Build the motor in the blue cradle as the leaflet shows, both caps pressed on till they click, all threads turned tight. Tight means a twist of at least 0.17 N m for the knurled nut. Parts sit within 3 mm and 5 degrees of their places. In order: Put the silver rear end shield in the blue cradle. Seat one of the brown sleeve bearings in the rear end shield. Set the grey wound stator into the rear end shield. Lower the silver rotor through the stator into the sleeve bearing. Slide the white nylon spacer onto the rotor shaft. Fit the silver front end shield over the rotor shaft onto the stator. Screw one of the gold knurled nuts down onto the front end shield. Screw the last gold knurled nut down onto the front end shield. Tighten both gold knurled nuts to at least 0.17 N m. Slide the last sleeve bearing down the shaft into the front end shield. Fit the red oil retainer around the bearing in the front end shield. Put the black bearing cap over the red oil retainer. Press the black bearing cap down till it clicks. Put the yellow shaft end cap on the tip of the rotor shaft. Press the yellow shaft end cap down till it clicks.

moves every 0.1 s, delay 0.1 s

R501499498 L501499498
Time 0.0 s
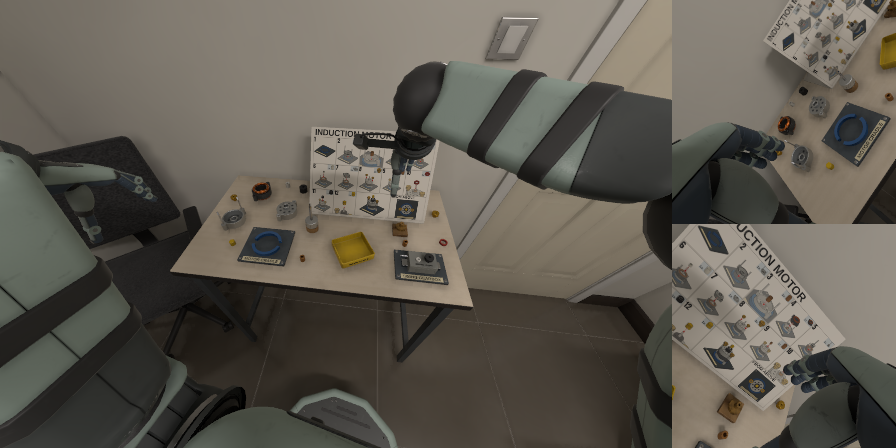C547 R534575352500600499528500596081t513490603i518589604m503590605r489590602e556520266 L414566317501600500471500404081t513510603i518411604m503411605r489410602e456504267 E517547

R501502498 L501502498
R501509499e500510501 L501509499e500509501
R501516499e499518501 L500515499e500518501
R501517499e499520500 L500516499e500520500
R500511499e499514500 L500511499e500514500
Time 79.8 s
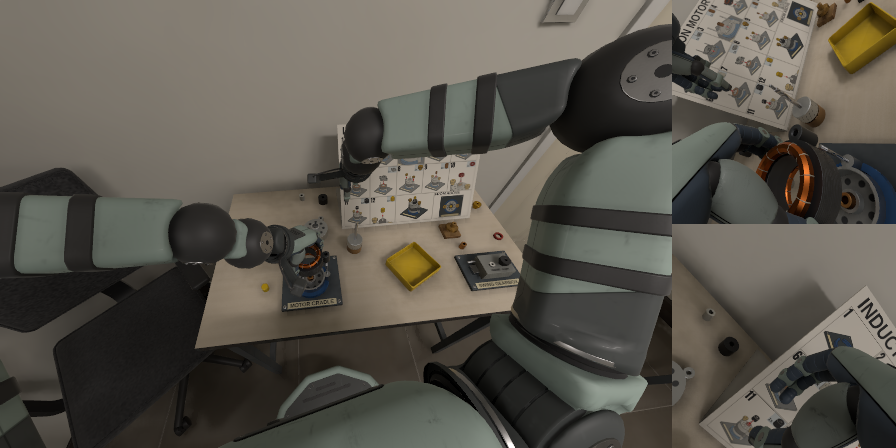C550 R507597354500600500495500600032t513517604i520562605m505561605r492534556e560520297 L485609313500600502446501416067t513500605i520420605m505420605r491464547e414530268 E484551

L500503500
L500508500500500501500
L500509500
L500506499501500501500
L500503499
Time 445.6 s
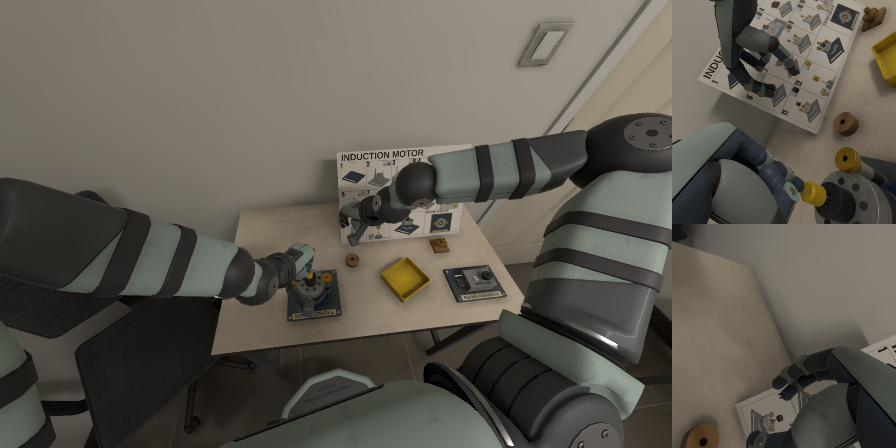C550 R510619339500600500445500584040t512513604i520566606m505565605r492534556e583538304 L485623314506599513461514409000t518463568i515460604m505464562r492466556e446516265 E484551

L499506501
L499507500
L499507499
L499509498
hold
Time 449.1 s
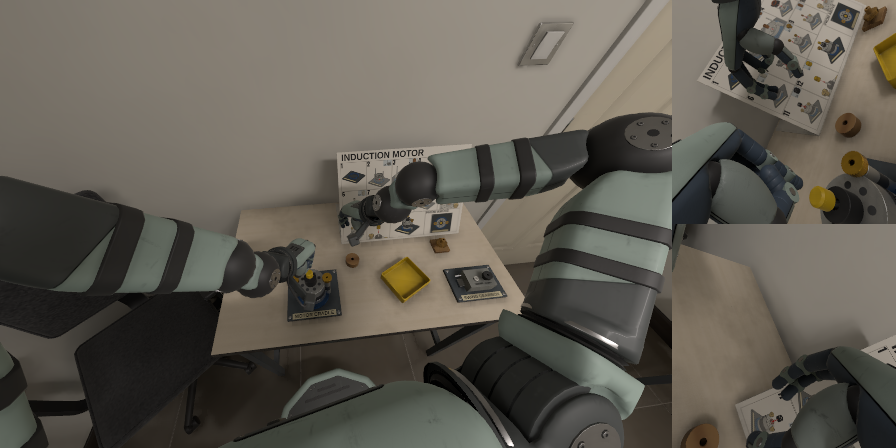C550 R510618339500600500445500584040t512513604i520566606m505565605r492534556e583538304 L485620314505599511460512409000t518463568i514460605m505464562r492466556e446514263 E484551

L500501500i500499501
hold
Lt500500502i500497501m500500501
Lt499501515i499484504m499499510
Lt497516532i499468504m499491528
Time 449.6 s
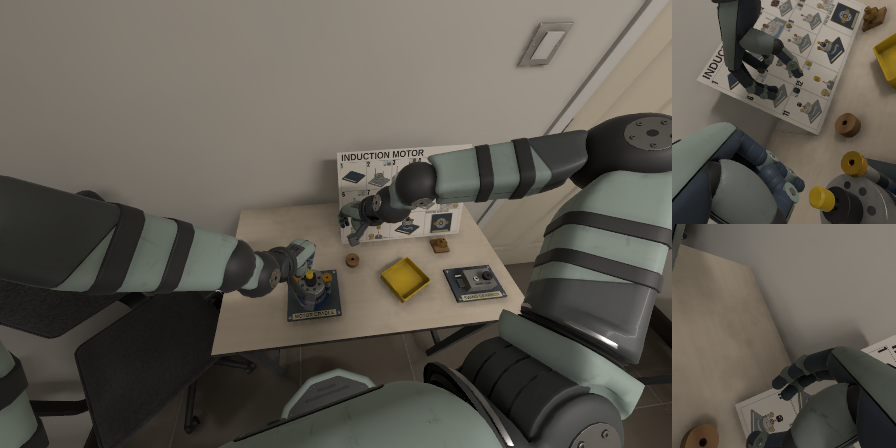C550 R510619339500600500445500584040t512513604i520566606m505565605r492534556e583538304 L485621314505599511460512409000t518463569i515459605m505464563r492466556e447514263 E484551

Lt496536533i503463501m499468539
Lt496544520i504465496m501448531
Lm501458515
Lt499518498i504489497m501475501
Lm500492499
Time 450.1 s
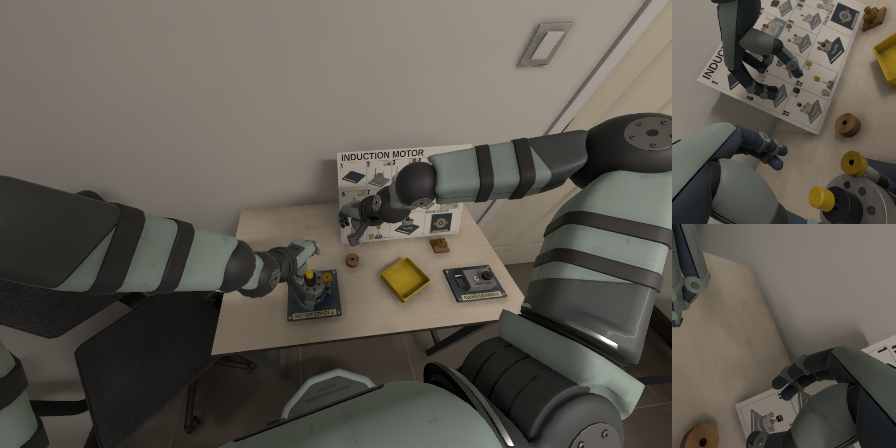C550 R510619339500600500445500584040t512513604i520566606m505565605r492534556e583538304 L485621314505599511460512409079t513506604i518413605m505416606r492466556e447514263 E484551

Lt500503499
Lm500499500
hold
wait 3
L500504498494500503500t500493502i500504501m500501500
L501508498489500505500t500490502i500508501m500505500
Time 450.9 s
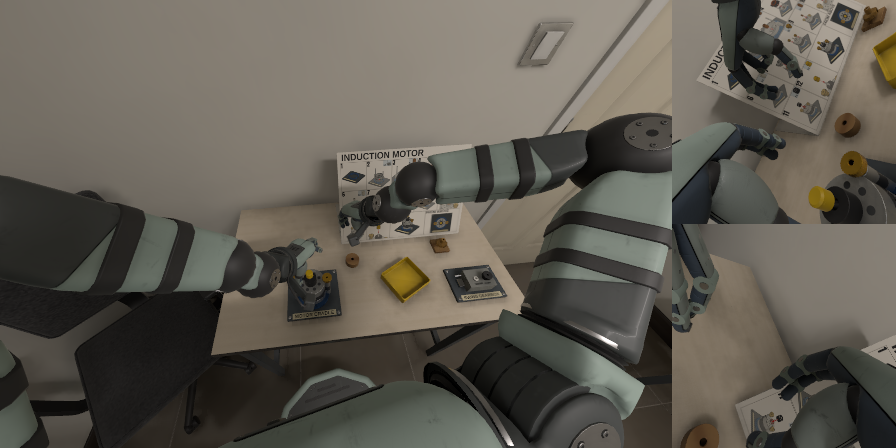C550 R510619339500600500445500584040t512513604i520566606m505565605r492534556e583538304 L485621314504600508460508409081t513509603i520411604m505411605r492466556e447515263 E484551

L502506499492500504500t500487501i500510501m500508500
Lt500488500i500510500m500510500
Lt500490500i500510500m500511500
L498499498500500500500t500490500i500511500m500511500
Lt500490500i500511500m500511500
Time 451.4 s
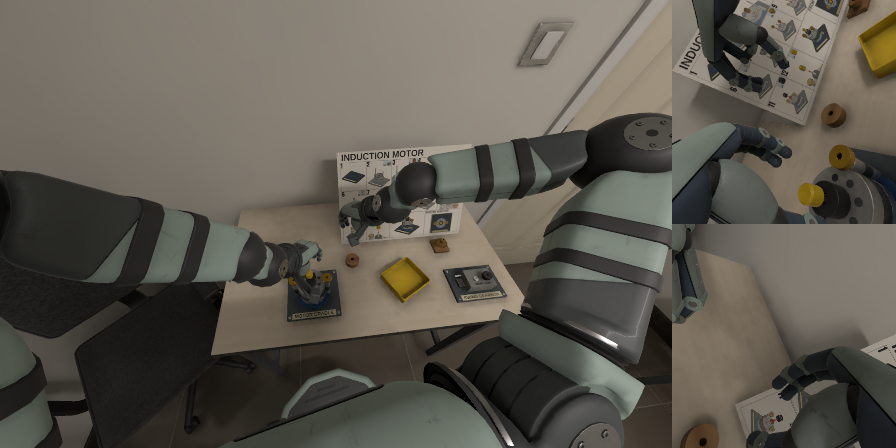C550 R510619339500600500445500584040t512513604i520566606m505565605r492534556e583538304 L486623314500600500460500408052t513492605i520428605m505426605r492466556e449515264 E484551

Lt500489500i500511500m500511500
Lt500491500i500511500m500511500
Lt500497500i500505500
Lt500497500i500504500m500505500
Lt500499500m500501500
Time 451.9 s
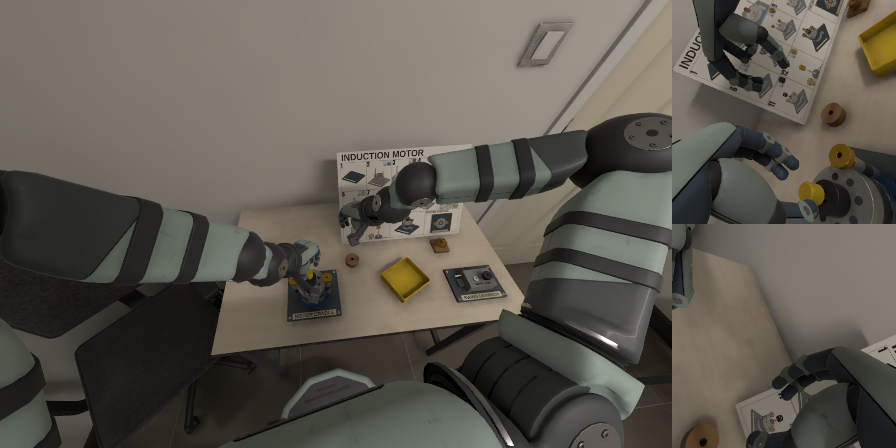C550 R510619339500600500445500584040t512513604i520566606m505565605r492534556e583538304 L486623314500600500460500408027t513481605i520441605m505440605r492466556e449515264 E484551

Li500502500r500500499
Lt500499500m500502500r500500499
Lr500499500
Lr500500501
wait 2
L499507498
L498513498
L498511499
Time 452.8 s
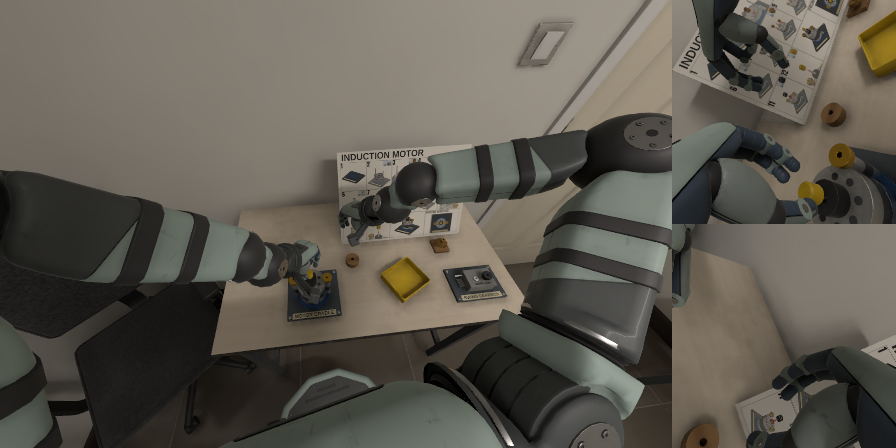C550 R510619339500600500445500584040t512513604i520566606m505565605r492534556e583538304 L486625314500600500460500408025t513480605i520443605m505442605r492466556e450517266 E484551

hold
hold
hold
Lt500498500i500502500m500502500
Lt500494500i500505500m500505500
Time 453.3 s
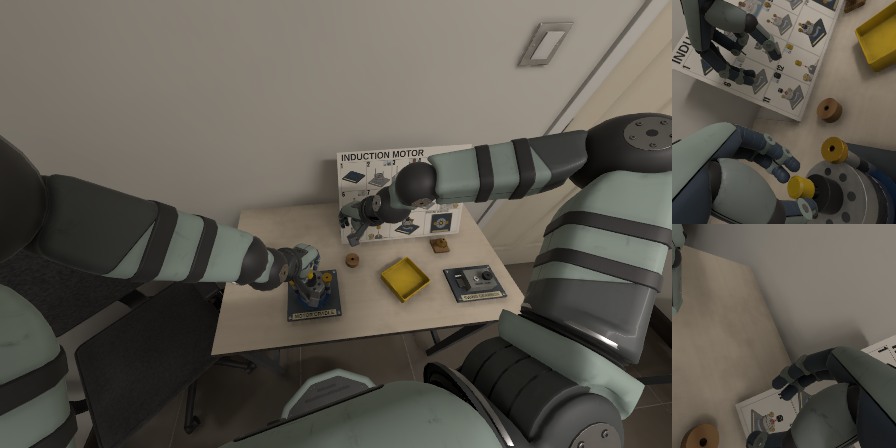C550 R510619339500600500445500584040t512513604i520566606m505565605r492534556e583538304 L485627314500600500460500408024t513480605i520443605m505442605r492466556e450517267 E484551

Li500505500
Lt500495500i500506500m500505500
Lt500499500i500506500m500505500
Li500506500m500505500
Li499501500m500505500
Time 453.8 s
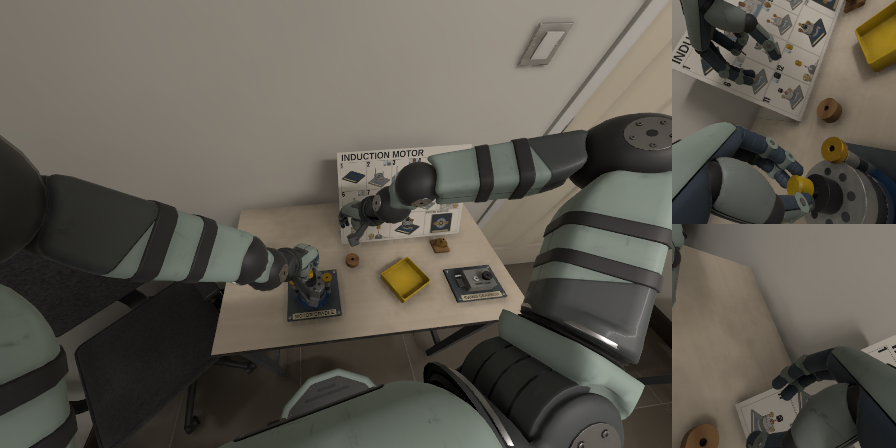C550 R510619339500600500445500584040t512513604i520566606m505565605r492534556e583538304 L485627314500600500460500408013t513476605i521450606m505449606r492466556e450517267 E484551

Lt500496499i499503499m500501499
Lt500494499r500500499
Lt500495499r500500498
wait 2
L500497498
L500495499
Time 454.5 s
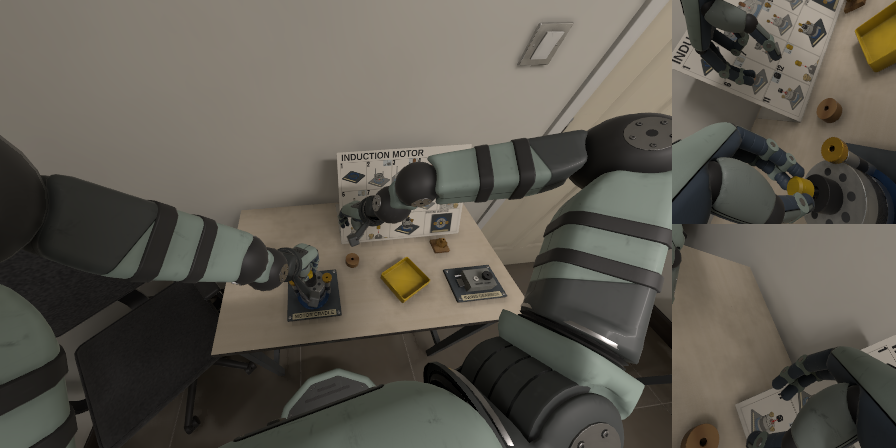C550 R510619339500600500445500584040t512513604i520566606m505565605r492534556e583538304 L485627314500600500460500408012t513475605i520451606m505450605r492466554e450517267 E484551

L499495499
hold
hold
hold
L500499499t500497499i500502499r500500499
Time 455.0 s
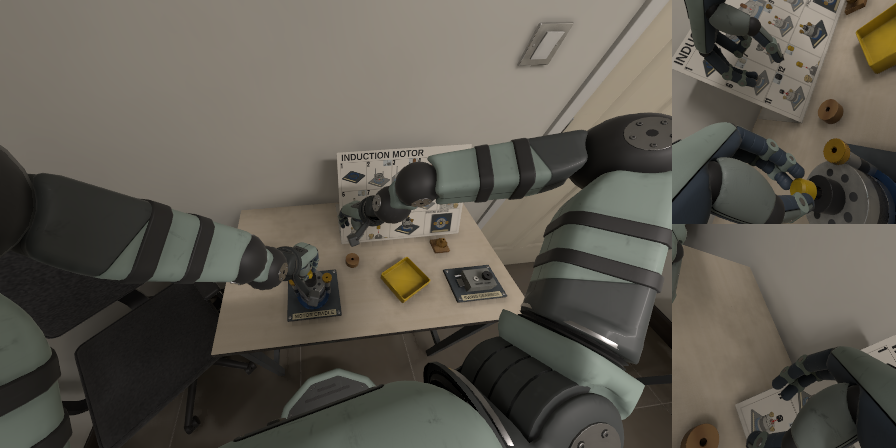C550 R510619339500600500445500584040t512513604i520566606m505565605r492534556e583538304 L485626314500600500460500408012t513475605i520451606m505450605r492466554e449517266 E484551

Lt500499500i500501500m500501500
Lt500501500i500499500m500499500r500500501
Lr500500501
Lt500501500i500499500m500499500
Lt500501500i500498500m500498500
Lt500503500i500496500m500496500
Lt500505500i500492500m500494500
Lt500503500r500500501
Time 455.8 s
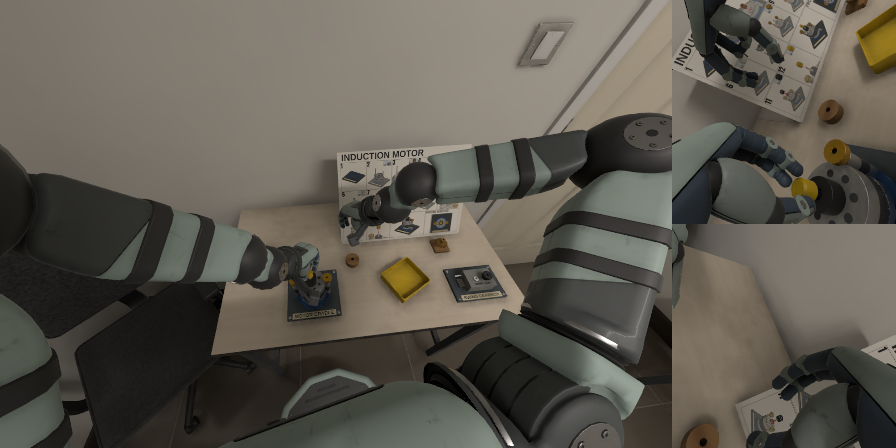C550 R510619339500600500445500584040t512513604i520566606m505565605r492534556e583538304 L485626314500600500460500408021t512479605i520446606m505445605r492466554e449517266 E484551

Lt500501500
Lt500499500i500499500
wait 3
L499491498t500502500i500498500m500498500
L496482498t500505500i500495500m500495500
L485478497t500508500i499492500m500491500
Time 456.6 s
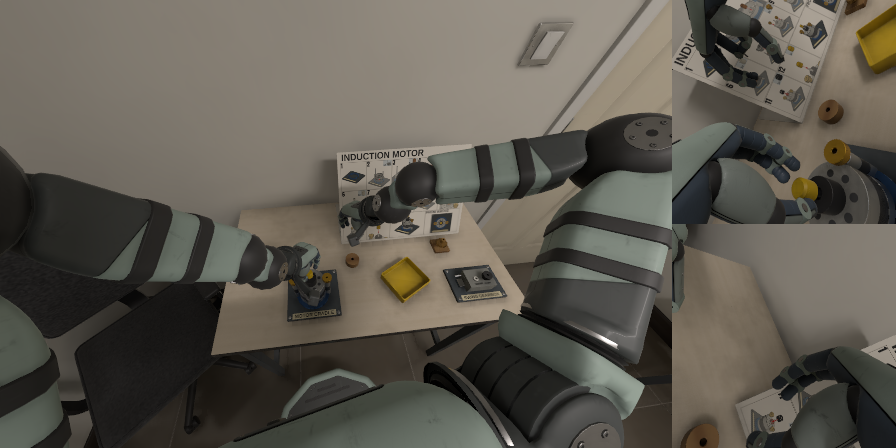C551 R510619339500600500445500584040t512513604i520566606m505565605r492534556e583538304 L485623314500600500460500408027t512480605i520441606m505441605r492466555e448514263 E484551

L472480494t500510500i499490500m500490500
L461484493t500511500i500489500m500489500
L456487493t500510499i500490499m500491499
L454488493499500499500
L456488493m500497500
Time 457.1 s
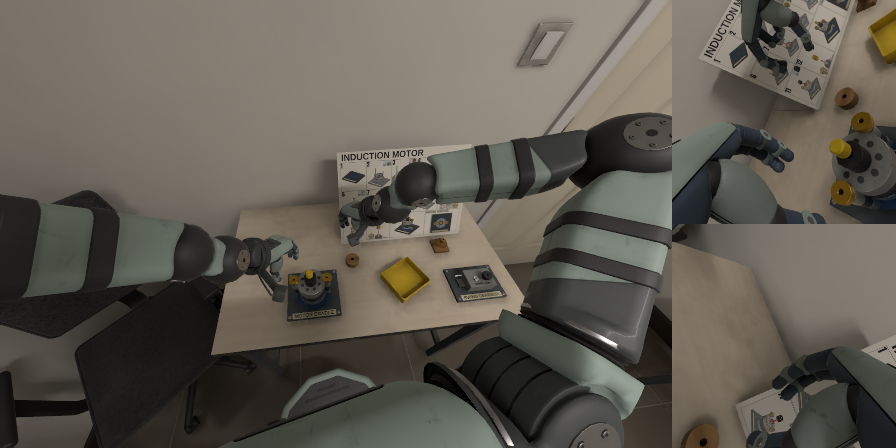C550 R510619339500600500445500584040t512513604i520566606m505565605r492534556e583538304 L468615312500600501460500408055t512494605i520426606m505426605r492466555e430510252 E484551

L463490493i500499500
L470492495
L484496497
L495498499
hold
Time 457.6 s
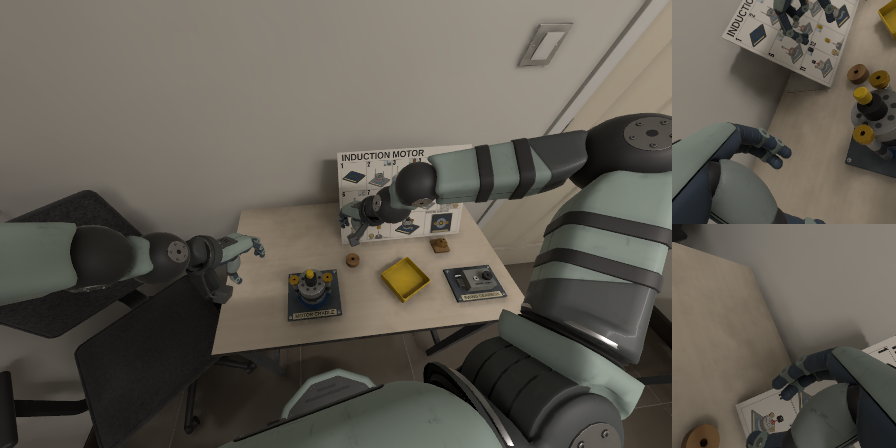C550 R510619339500600500445500584040t512513604i520566606m505565605r492534556e584538304 L453611310500600500460500408059t512496604i520424605m505424605r492466555e420510245 E484551

hold
hold
hold
hold
hold
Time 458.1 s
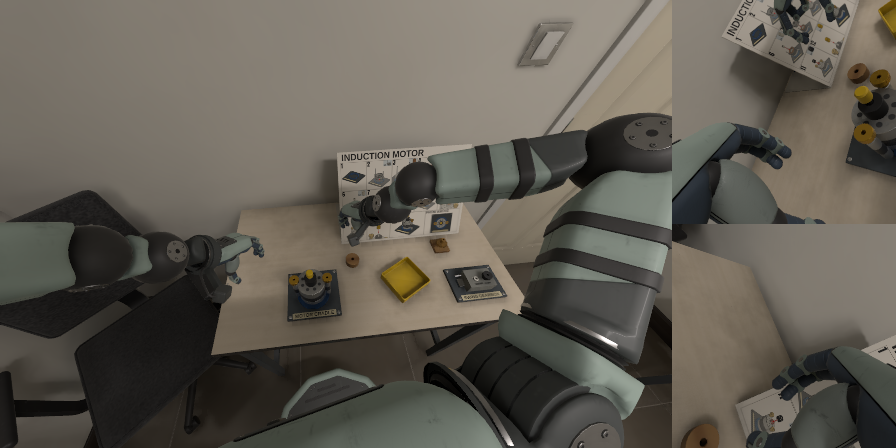C550 R510619339500600500445500584040t512513604i520566606m505565605r492534556e583538304 L453611310500600500460500408059t512496604i520424605m505424605r492466555e420510245 E484551

hold
hold
hold
hold
hold
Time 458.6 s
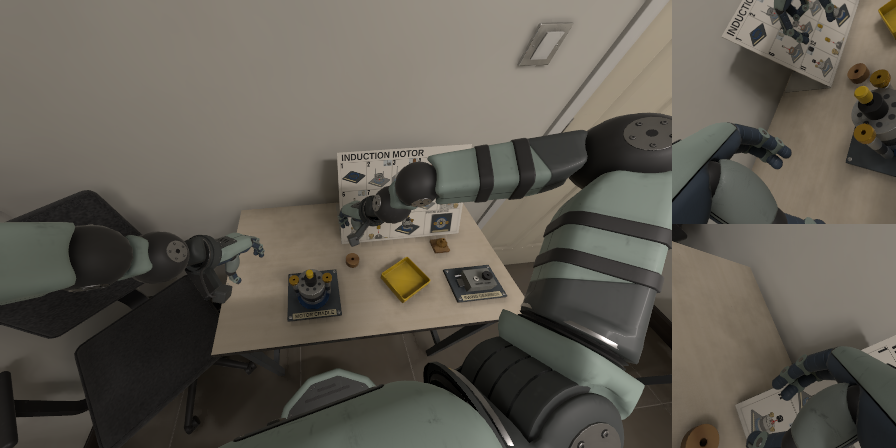C550 R510619339500600500445500584040t512513604i520566606m505565605r492534556e583538304 L453611310500600500460500408059t512496604i520424605m505424605r492466555e420510245 E484551

done
